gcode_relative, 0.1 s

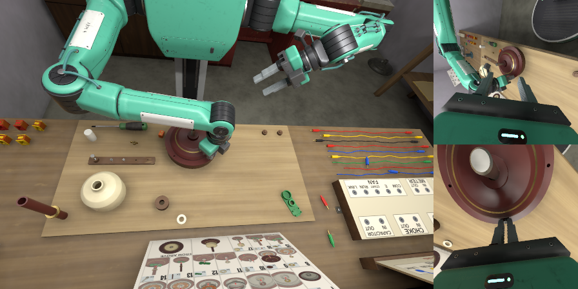R 535 70 72, 0 0 -100, -71 70 0, 8. L 408 204 288, 2 -71 -70, 0 70 -71, 56. Base. Camera 848 -26 694, -49 16 -86, 6 99 15

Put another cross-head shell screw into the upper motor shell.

T1 G91 G1 X0.2 Y0.6 Z-0.9 A0.0 B0.0 C0.0 S0.0
